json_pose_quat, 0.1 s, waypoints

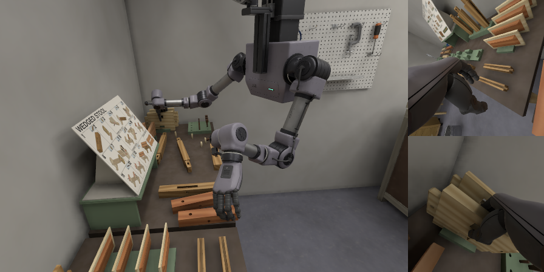R 427 -710 902, 0 0 -100, -39 -92 0, 18, tips 15 29 124, 22 62 125, 5 63 125, -12 63 122, -31 62 109. L 510 376 947, -14 22 -97, -85 -52 1, 56, tips 15 -11 124, 24 -82 126, 5 -82 125, -14 -82 122, -36 -83 109. Base. Camera 781 811 1416, -38 -83 -40, -90 44 -5
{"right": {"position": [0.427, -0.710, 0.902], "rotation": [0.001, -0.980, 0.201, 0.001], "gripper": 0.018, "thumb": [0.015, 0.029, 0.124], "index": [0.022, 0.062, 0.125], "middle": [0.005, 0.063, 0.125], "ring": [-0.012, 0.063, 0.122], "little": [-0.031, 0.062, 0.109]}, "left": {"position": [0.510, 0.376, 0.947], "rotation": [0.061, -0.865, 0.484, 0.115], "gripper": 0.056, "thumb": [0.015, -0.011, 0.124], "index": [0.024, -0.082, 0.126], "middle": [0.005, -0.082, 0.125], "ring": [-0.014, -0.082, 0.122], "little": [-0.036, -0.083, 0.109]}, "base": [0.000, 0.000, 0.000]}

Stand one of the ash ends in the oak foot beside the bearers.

{"right": {"position": [0.427, -0.709, 0.942], "rotation": [0.001, -0.980, 0.200, 0.003], "gripper": 0.003, "thumb": [0.019, 0.062, 0.111], "index": [0.021, 0.045, 0.119], "middle": [0.005, 0.055, 0.122], "ring": [-0.012, 0.058, 0.120], "little": [-0.031, 0.059, 0.109]}, "left": {"rotation": [0.063, -0.864, 0.486, 0.114], "gripper": 0.057}}
